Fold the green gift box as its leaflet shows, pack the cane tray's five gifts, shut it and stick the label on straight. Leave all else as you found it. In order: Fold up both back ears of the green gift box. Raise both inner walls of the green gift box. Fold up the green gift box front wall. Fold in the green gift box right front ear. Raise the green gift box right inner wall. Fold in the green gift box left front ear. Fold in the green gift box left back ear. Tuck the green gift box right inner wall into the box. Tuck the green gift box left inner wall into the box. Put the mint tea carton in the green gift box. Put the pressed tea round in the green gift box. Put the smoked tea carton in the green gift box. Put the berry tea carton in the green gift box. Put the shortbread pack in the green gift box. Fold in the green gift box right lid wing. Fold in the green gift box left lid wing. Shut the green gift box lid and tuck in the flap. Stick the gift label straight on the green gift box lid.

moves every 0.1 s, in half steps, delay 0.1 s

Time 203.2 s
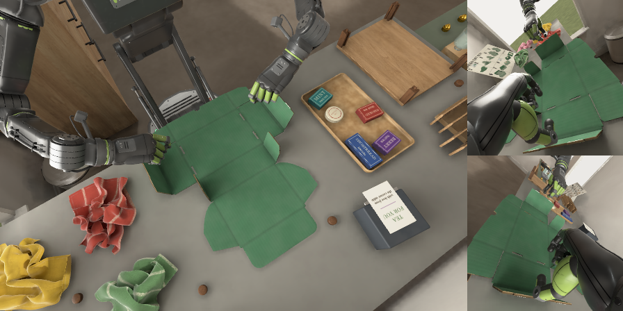C566 R436658327522597506594477527029t516516607i516578608m506544574r490540566l478539560e339629349 L510657363486598489578518560030t516485607i516422607m506457574r490460566l479461560e541621455

R511482576500534504500t500499500 L444474417512518484500
R515492573501534503500t500500501 L436488422510510488500
R518502566500534500500t500501500 L431502426506504490500e469496403
R523512562499534497500t500501500 L424510429504500493500e464498411
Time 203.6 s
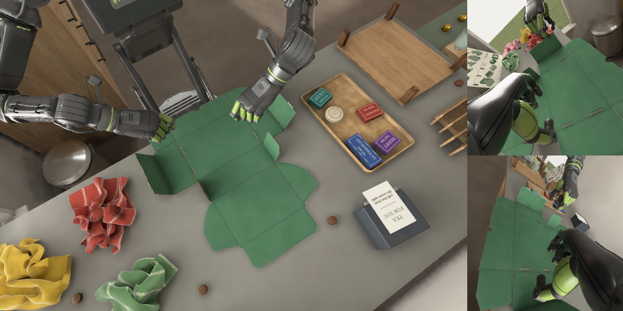C566 R439656340521598501598479505030t516516607i516578608m506544574r490540566l478539560e334629353 L499655348494600497584506554029t516484607i516422607m506457574r490460566l479461560e538621435

R526518557498534496500 L424514429503500492500
R527522555498536496500t500499500 L434532437502500494500
R529524556498536496500 L445556449500500496500
R530524554498534496500e545574597 L465578469
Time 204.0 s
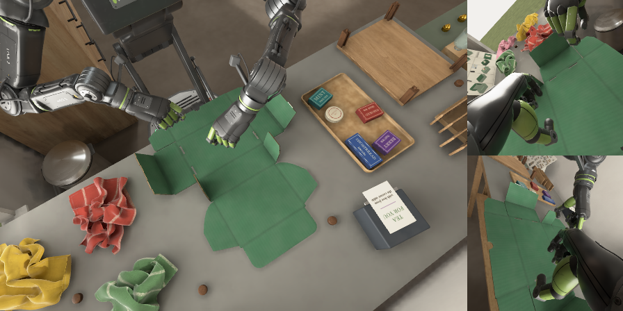C566 R445660352523597494595476480029t516516607i516578608m506544574r490540566l478539560e338641364 L484660333499600500584501554029t516484607i516422607m506457574r490460566l479461560e529621417

R530522554498534496500e549568609 L486592489
R529524556497536498500e549554616 L498588503
R529524556497536498500e547540620 L501572506
R526530552496532495500e535524617 L502552504
